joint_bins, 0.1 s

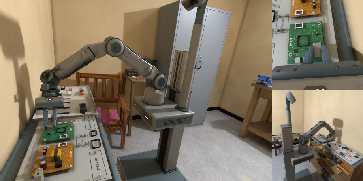R joints -9 53 -6 73 -128 -63 -113, 684 205 48, -2 64 -77, 100 1 -1, 21. Torso joints 482. Base. Camera 574 871 417, -38 -88 -30, -93 37 9

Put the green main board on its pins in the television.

128 128 128 128 128 128 128 76 128 128 128 128
